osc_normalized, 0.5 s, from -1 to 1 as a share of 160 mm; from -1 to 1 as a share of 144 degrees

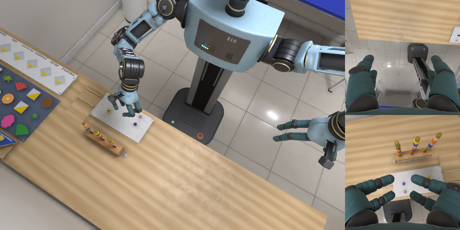R 478 -229 232, 45 -5 -89, -20 -98 -5, 27, tips 19 -21 110, 19 22 110, -19 22 110, -19 -22 110. L 403 341 518, 0 0 -100, 0 -100 0, 112, tips 19 66 131, 19 -66 131, -19 -66 131, -19 66 131. Base. Camera 716 68 1078, -36 -12 -93, -47 88 6

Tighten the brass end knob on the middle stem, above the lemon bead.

[0.318, -0.260, -0.087, 0.007, 0.103, 0.064, 0.64, 0.000, 0.002, -0.004, 0.000, -0.006, -0.001, 0.000, -0.004, 0.001, 0.000, 0.005, -0.001, 0.003, -0.001, 0.000, 0.000, 0.000, 0.000, -1.00, 0.000, 0.000, 0.000, 0.000, 0.000, 0.000, 0.000, 0.000, 0.000, 0.000, 0.000, 0.000, 0.000, 0.000, 0.000]
